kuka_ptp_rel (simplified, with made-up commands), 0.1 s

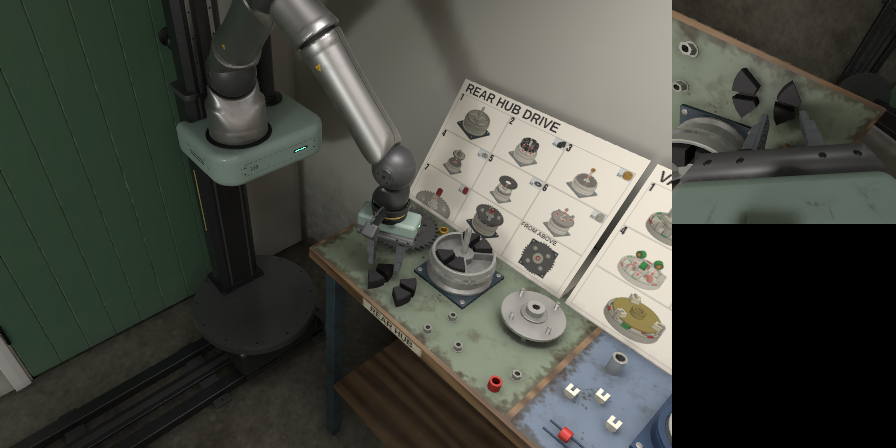R joints 12 41 19 102 -20 39 79, 565 19 844, 0 0 -100, -88 -47 0, 43. Torso joints 510. Base. Camera 1063 -514 1559, -59 48 -65, 62 78 1

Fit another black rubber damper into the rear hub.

PTP_REL {A1 -0.25, A2 0.55, A3 -0.32, A4 -0.05, A5 -0.11, A6 -0.54, A7 0.28}
